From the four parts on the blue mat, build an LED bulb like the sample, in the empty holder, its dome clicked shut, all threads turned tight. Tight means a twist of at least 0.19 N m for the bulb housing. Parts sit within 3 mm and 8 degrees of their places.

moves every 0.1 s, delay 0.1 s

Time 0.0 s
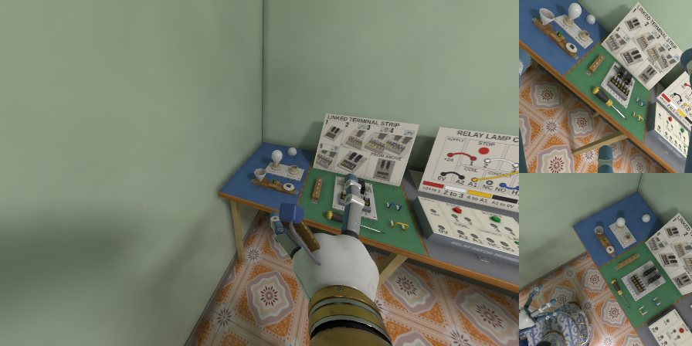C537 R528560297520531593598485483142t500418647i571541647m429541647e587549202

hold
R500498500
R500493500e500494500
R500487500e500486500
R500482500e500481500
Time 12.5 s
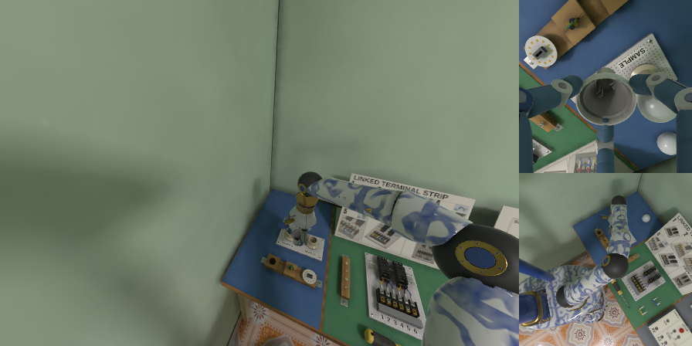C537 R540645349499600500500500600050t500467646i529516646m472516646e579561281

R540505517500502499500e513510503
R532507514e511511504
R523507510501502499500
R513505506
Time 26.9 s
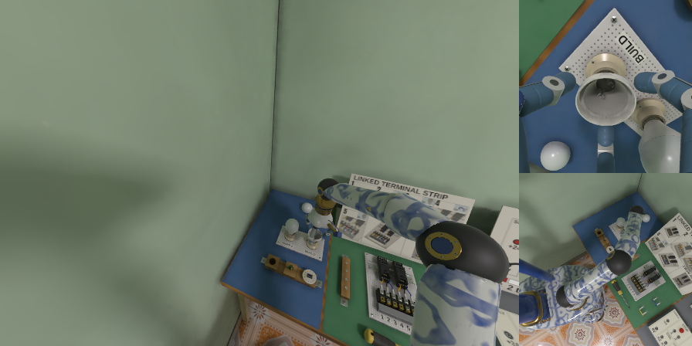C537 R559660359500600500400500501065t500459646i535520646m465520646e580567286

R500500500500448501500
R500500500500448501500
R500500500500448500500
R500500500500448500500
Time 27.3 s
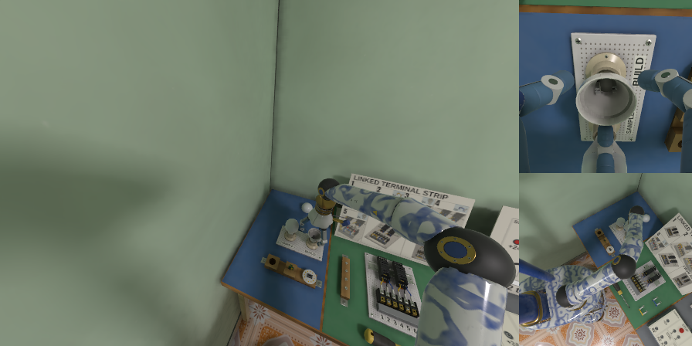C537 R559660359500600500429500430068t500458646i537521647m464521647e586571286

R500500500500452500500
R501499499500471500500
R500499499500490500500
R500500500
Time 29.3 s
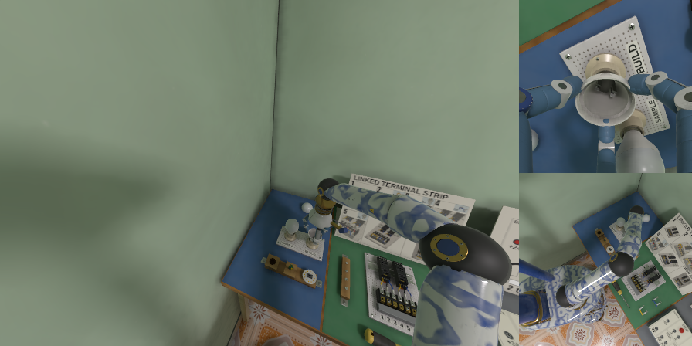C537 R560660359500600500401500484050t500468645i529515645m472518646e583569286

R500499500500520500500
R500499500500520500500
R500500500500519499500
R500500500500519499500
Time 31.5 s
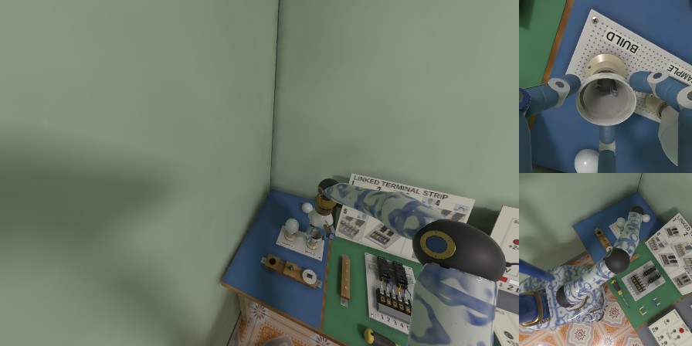C537 R559660359500600500410500543055t500465646i532516646m470520646e578566286

R497475496500494500500
R488479488500482500500t500498500i501502500m498500500e506492489
R478491477500469500500e509492487
R472499471500462500500i501502500m498500500e505490487
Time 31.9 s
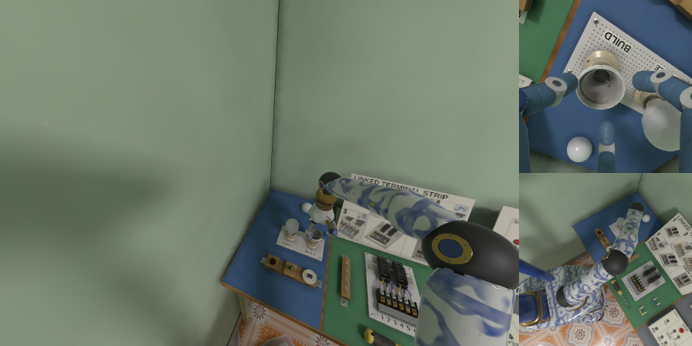C537 R557652356500600500405500530060t500462646i534518646m467520646e579562282

R470501469500459500500t500499501i501502501
R471503470499460500500
R471506471499460500500
R471509472499460501500
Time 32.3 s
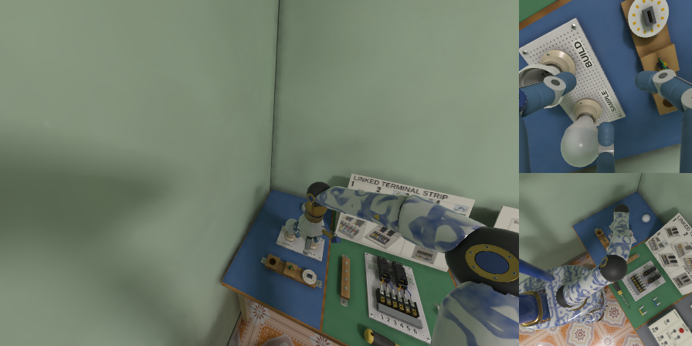C537 R543653341501600501407501463064t500460647i535520647m466520646e580558276

R472511471499460501500
R478512477499464500500
R485512485500469500500
R492510492500477501500
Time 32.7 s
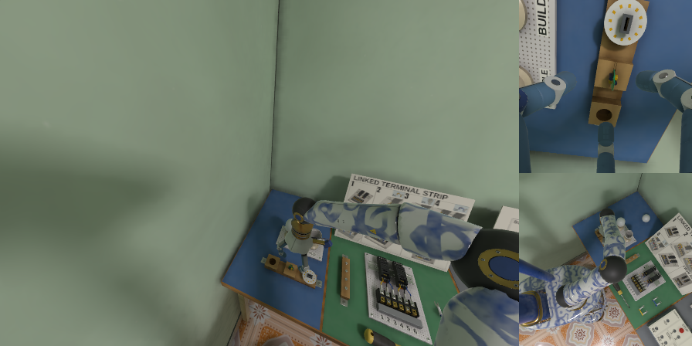C537 R533657331501600500438501422064t500460647i535520647m466520646e580558277

R497507496499486501500e507509505
R499504499499493500500e505507504
R500502500500498500500
R500500500
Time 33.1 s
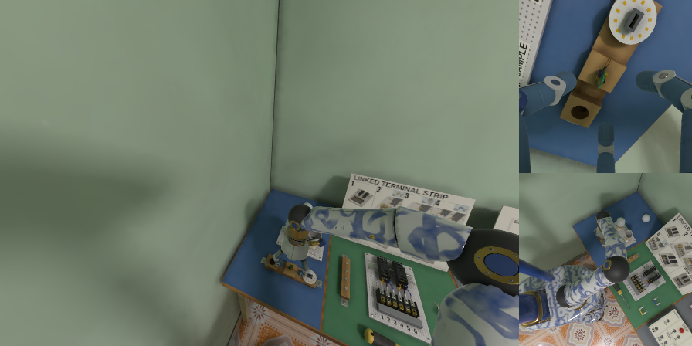C537 R530660329500600500459500409064t500460647i535520647m466520646e582561278

hold
Rt500502500i499499500m500499500
Rt500507500i494497500m505496500
R501501500500499500500t500512500i489494500m510494500
R501504501500498500500t500513500i489494500m510494500
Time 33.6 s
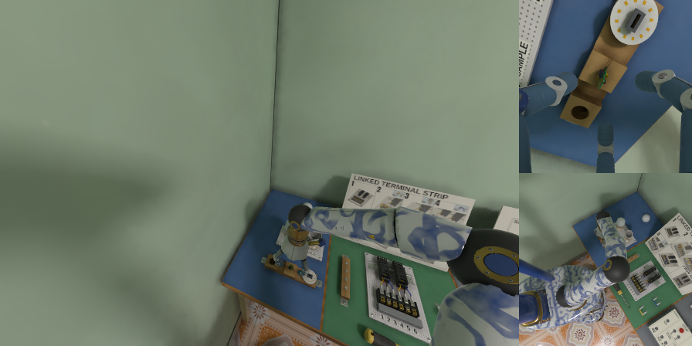C537 R530660329500600500459500409060t500463647i534519647m467519646e583561278

R501507501500497501500t500513500i489494500m510494500
R501508501500497501500t500506500i494496500m509495500
R501507501t500504500i495497500m504498500
R500507501i496498500m504498500
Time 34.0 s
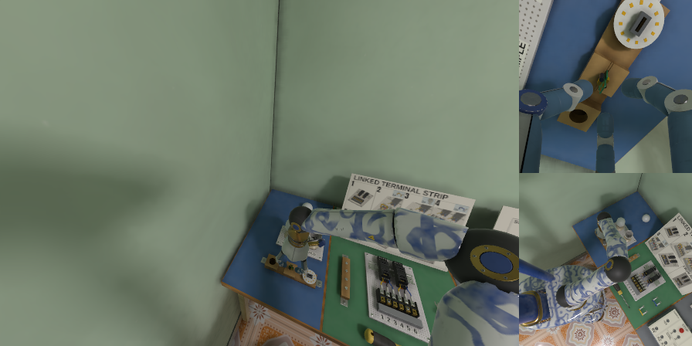C537 R531663329499600500463500407032t500478647i521512647m479512647e583563280

R500507500t500506498i493496497m505497498
R500506500t500501500i499499500m501500500
R500505500i500499500m501500500
R500504500i501501501
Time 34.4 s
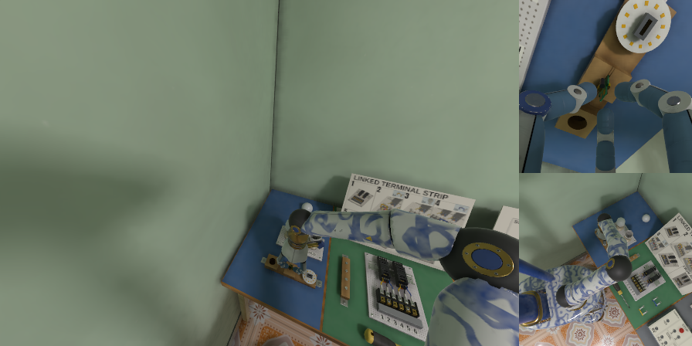C537 R531666330499600500463500407021t500482646i516509646m483510646e583564281

Rt500499500
R500501500
hold
hold
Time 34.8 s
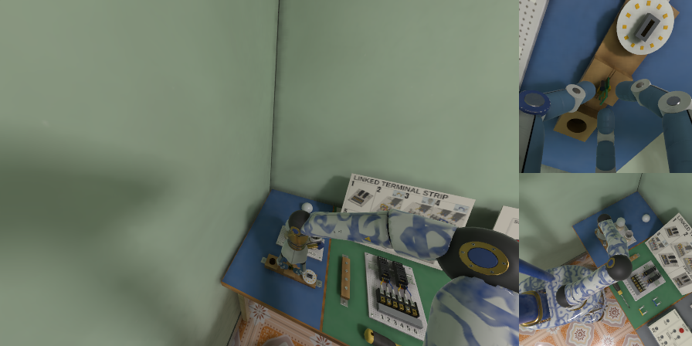C537 R531667330499600500463500407024t500480647i517510647m483510646e583564282

Rt500501500i499499500
Rt500505500i496497500m503498500
hold
Rt500505500i496497500m503498500
Rt500505500i495498500m503498500
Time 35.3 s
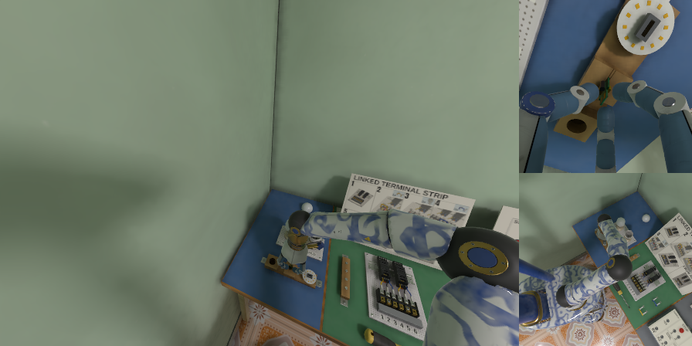C537 R531667330499600500463500407017t500484647i514508647m485509646e583564282

Rt500505500i495498500m503498500
Rt500505500i495497500m504498500
Rt500505500i495497500m504498500
Rt500505500i495497500m504498500
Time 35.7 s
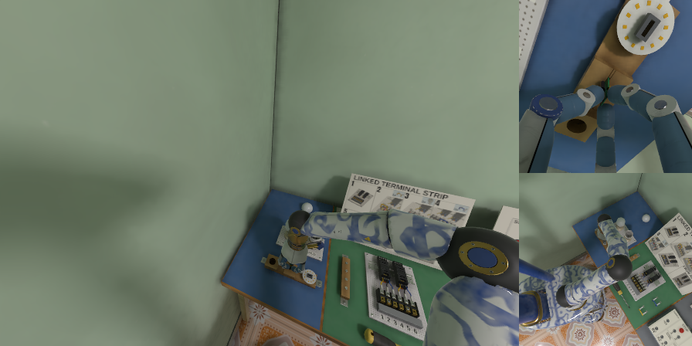C537 R531667330499600500463500407006t500490647i509505647m489507646e583564282

Rt500500499i500499499m504497500
R500500499t500499499m502499500
Rt500509495i489493493m508495495
R500499500t500517491i480488487m515491489
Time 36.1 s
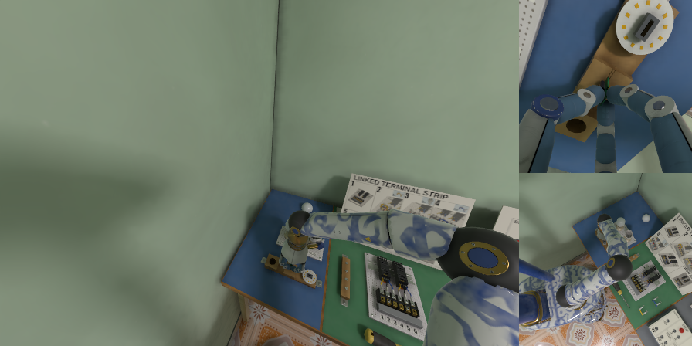C537 R531667329499600500463500407004t500490647i508505647m492505647e583564282

R500494500t500522488i475485482m521487484
R500488500
R501478501i479485483m520487484
R503470502t500519489i479484483
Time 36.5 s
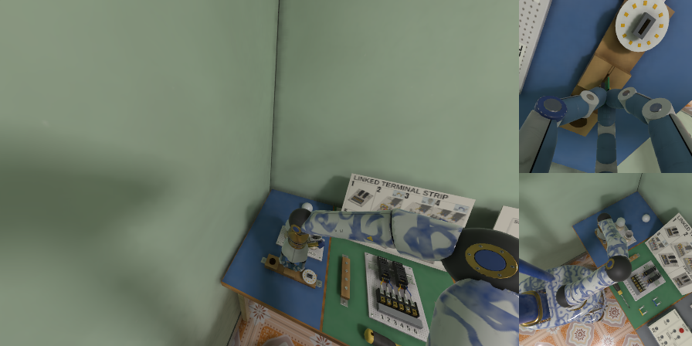C537 R531664329499600500463500407000t500493646i504505646m494505645e583563280

R508468507
R514470514
R524477524
R532485532499499500500
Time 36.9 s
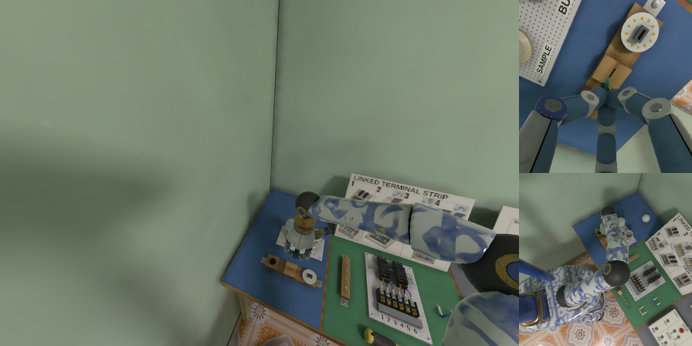C537 R536650334499600500463500407000t500493646i505505646m494505645e585559275

R537493537500498499500e512518513
R537499538500498499500
R534502534
R529502528501499499500
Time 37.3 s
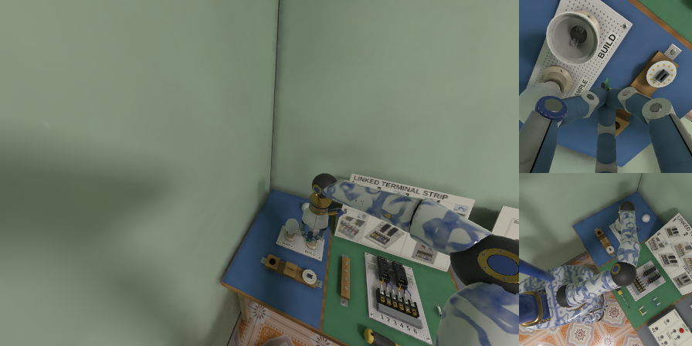C537 R551648350499600499465499406000t500493646i505505646m494505645e589567280

R521501520501498499500t500519488i480483483
R512501512
R505500506
hold
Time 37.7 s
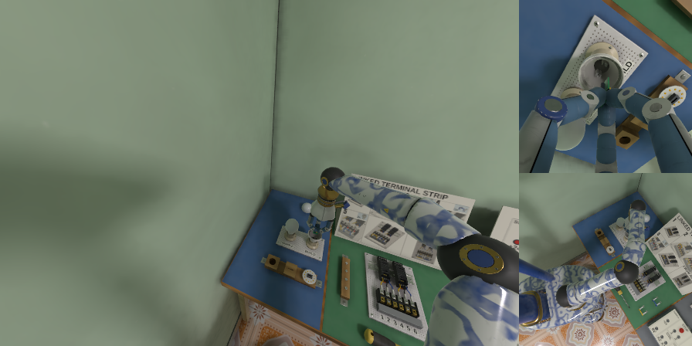C537 R559648358500600500467500406000t500493646i505505646m494505645e590572284

R500500500
hold
hold
R500504500
R500508501
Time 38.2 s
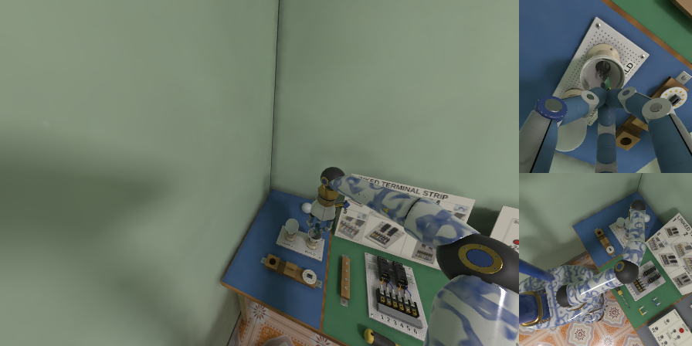C537 R559648358500600500467500406000t500493646i505505646m494505645e590572284

R500513502
R500517501
R500516500
R499512500i481482484
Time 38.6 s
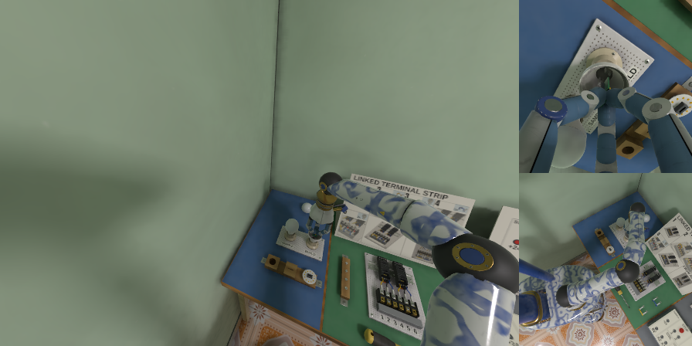C537 R559655358500600500467500406000t500493646i505505646m494505645e591574286

R499510500i477485482
R500510500
R500507500
R500504500
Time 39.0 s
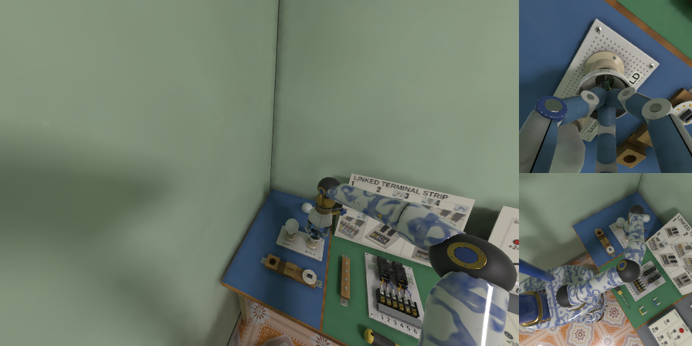C537 R559659359500600500467500406000t500493646i504505646m494505645e591576287

hold
hold
Rt500515492i483488487m515490489
Rt500505498i494496497m506496497
Rt500499500i501500500m499500500
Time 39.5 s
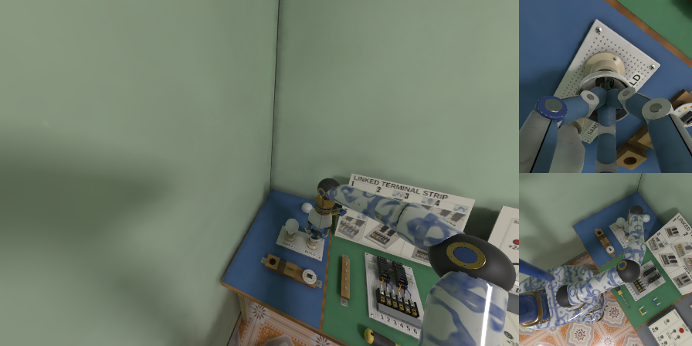C537 R559660359500600500467500406000t500493646i504505646m494505645e591577287

Rt500499500i501501500m499500500
R500498500t500499499i501501499m498501499
R500495500t500498499i501501499
R500488500t500494499i505502500m495502500
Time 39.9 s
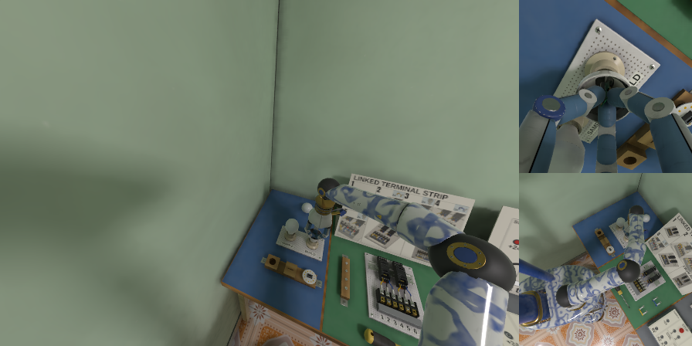C537 R559659359500600500467500406003t500491647i506507647m492507646e591576287

R500480500t500493500i506502500
R500475500t500495500i506501500m496501501
R500475500i504500500m498500501
R501481500
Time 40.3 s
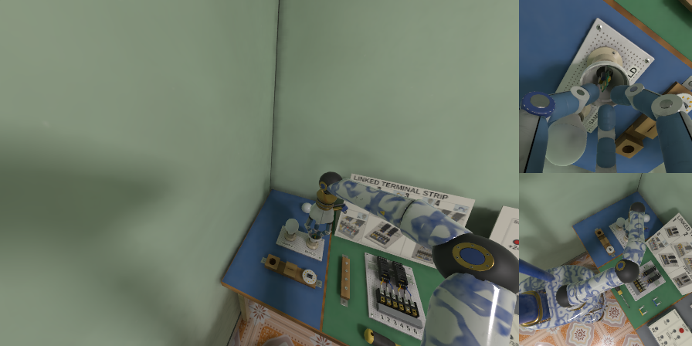C537 R559652359500600500467500406014t500484646i512508646m487508646e590573285

R500488500
R500494500
hold
hold
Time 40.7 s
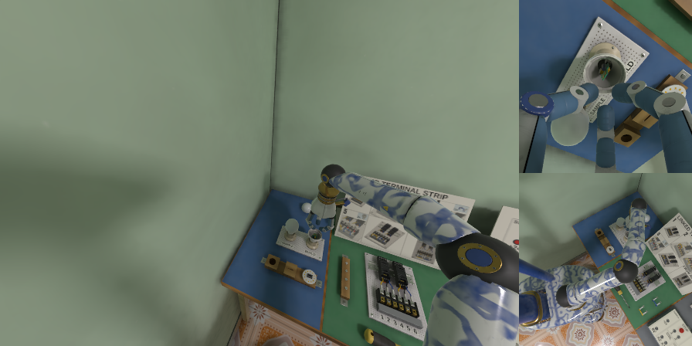C537 R559646359500600500467500406016t500484646i514508646m486508646e589571284

hold
Rt500500501i501500501m499500501
Rt500491504i508505504m492505504
Rt500470506i527515506m473515506
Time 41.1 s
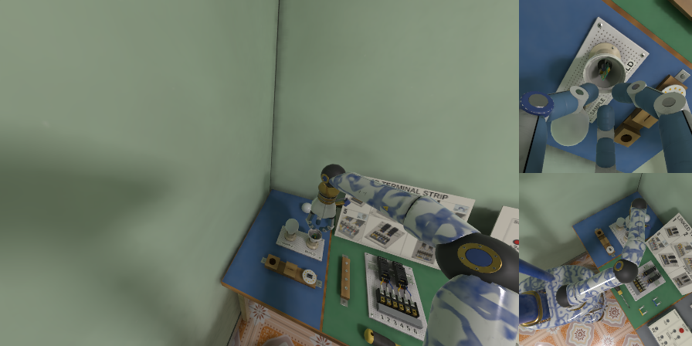C537 R559646359500600500467500406016t500484646i514508646m486508647e589571284

Rt500453504i544526503m455526503
Rt500447497i547527497m453527497
Rt500463494i533519494m467519494
Rm483510494
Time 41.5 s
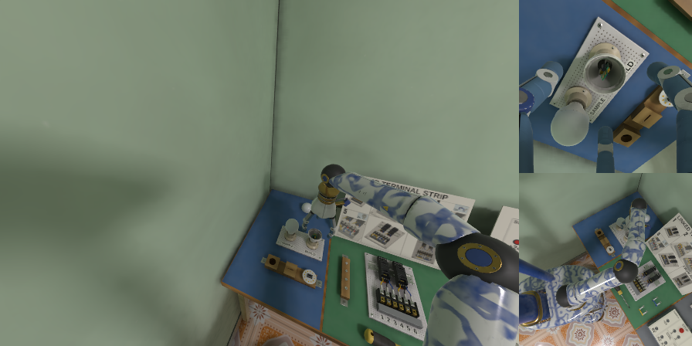C537 R559646359500600500467500406110t500437652i554531652m446531652e589571284

hold
hold
hold
R498499495t500505500i499499500m502499500
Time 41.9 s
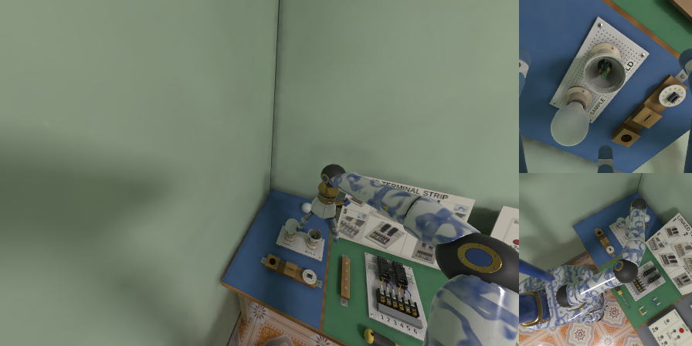C537 R559646359500600500467500406142t500418647i570540647m429541647e589571284

R496499488t500511500i494496500m507496500
R494501478t500511500i491495500m510494500
R491504471500501500500t500509499i491495499m509495499e507488482
R490508468500502500500t500506499i492495499m509495499
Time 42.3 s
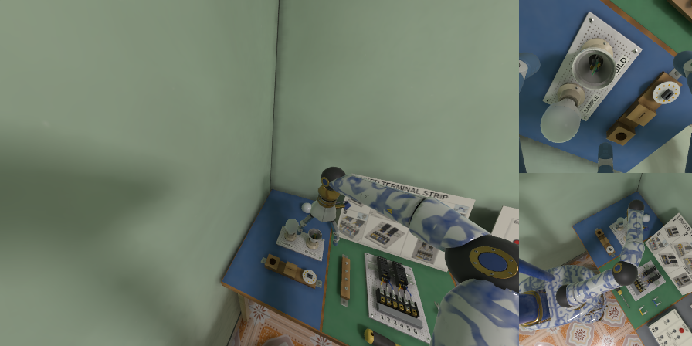C537 R558646353500600500467500406131t500428647i564537647m436537647e590568280

R490512468t500505500i491495500m510494500
R490514467499502501500t500505500i490495500m511494500
R490514468t500506500i490494500m511494500
R490515468500501501500t500507500i490495500m510494500
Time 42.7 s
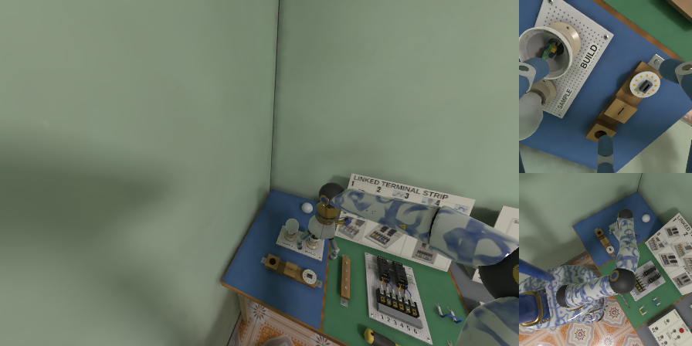C537 R553651339500600500464501407108t500436647i553531647m448530647e593563273

R490516469500501500500t500508500i490494500m511494500
R491516473499502500500t500508500i490494498m511494496
R492517478t500508500i490494494m510494492
R495516484500501501500t500508500i490494490m510494488
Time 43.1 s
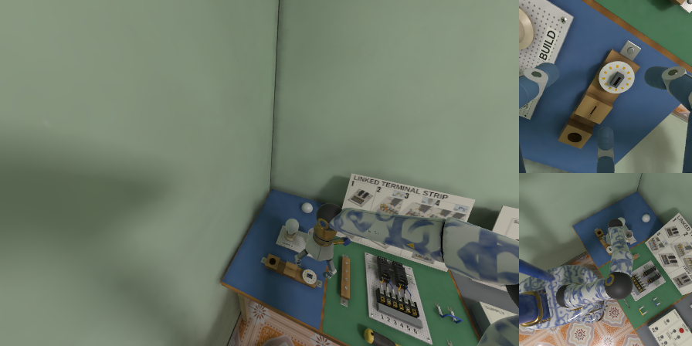C537 R549658326500600501462501407082t500445647i541524646m461523646e592558268

R497514490500501500500t500509500i489494488m510494490
R499511495t500511494i490494492m510494494
R499507499t500512490i491495496m509494498
Rt500512487i492495498m505497499
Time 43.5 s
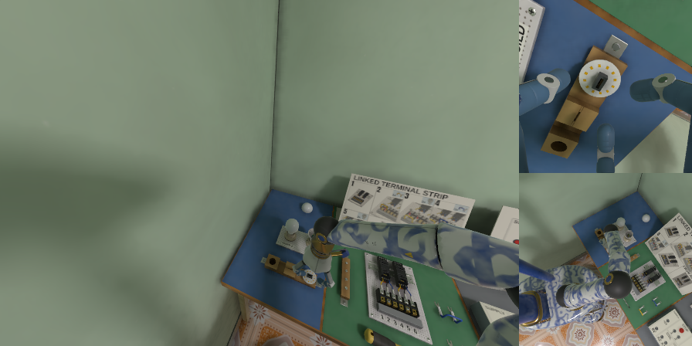C537 R547664321500600500461500408054t500457645i527516634m474515633e591558268

Rt500511491i495497499m504497499
Rt500509496i496498500
Rt500507499i498499500m502499500
Rt500505500
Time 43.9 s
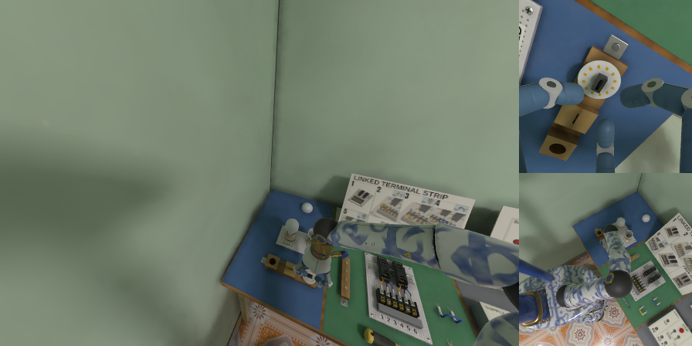C537 R547665321500600500461500408033t500472633i520511633m480511632e591559268

Rt500504500
R500501500t500503500
R500503500
R500505501
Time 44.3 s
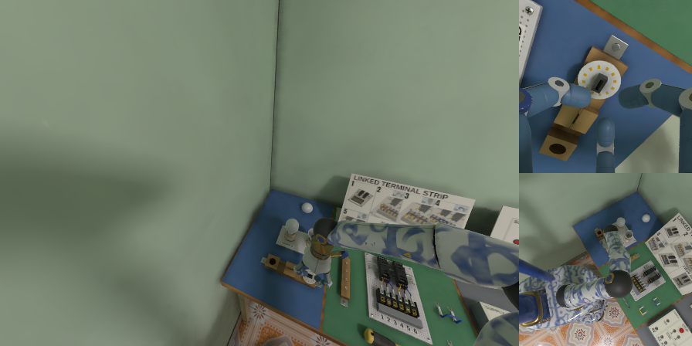C537 R547665321500600500461500408028t500477633i519511633m481511633e591559269

R500509503500500501500
R500512503500499501500
R500513502
R500511501
